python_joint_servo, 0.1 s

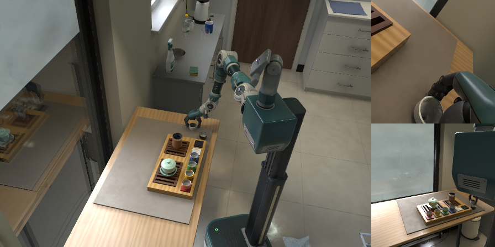R joints 41 95 -121 94 -58 -29 169, 203 -561 43, 1 -1 -100, 90 -43 1, 55, tips 15 11 124, 24 82 125, 6 82 125, -10 40 66, -22 39 59. Torso joints 813. Base. Camera 703 1066 1538, -20 -73 -66, -97 23 4
arm.servo_j([0.721, 1.654, -2.116, 1.649, -1.007, -0.507, 2.954])
arm.gripper.move(0.055)
arm.move_thumb(0.015, 0.011, 0.124)
arm.move_index(0.024, 0.082, 0.125)
arm.move_middle(0.006, 0.082, 0.125)
arm.move_ring(-0.010, 0.040, 0.066)
arm.move_little(-0.022, 0.039, 0.059)
torso.move(0.813)
base.move(0.000, 0.000, 0.000)

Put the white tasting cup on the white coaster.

arm.servo_j([0.721, 1.654, -2.116, 1.649, -1.005, -0.507, 2.952])
arm.gripper.move(0.048)
arm.move_thumb(0.015, 0.017, 0.124)
arm.move_index(0.024, 0.076, 0.125)
arm.move_middle(0.006, 0.077, 0.125)
arm.move_ring(-0.010, 0.040, 0.065)
arm.move_little(-0.021, 0.039, 0.059)
